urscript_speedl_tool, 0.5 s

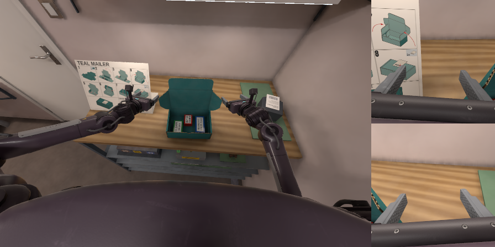R 250 513 479, -17 41 90, 98 0 18, 95. L -201 512 496, 24 41 88, 97 0 -26, 95. Base. Head 3 58. Camera 692, 0 85 53, 100 0 0

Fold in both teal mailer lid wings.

speedl(in_tool([0.021, -0.040, 0.048, -0.07, 0.01, 0.03]), a=5) # right
rq_move(35) # right
speedl(in_tool([0.022, 0.040, 0.052, 0.07, 0.00, -0.03]), a=5) # left
rq_move(34) # left
set_base([0.000, 0.000, 0.000])
set_head([0.00, 0.00])
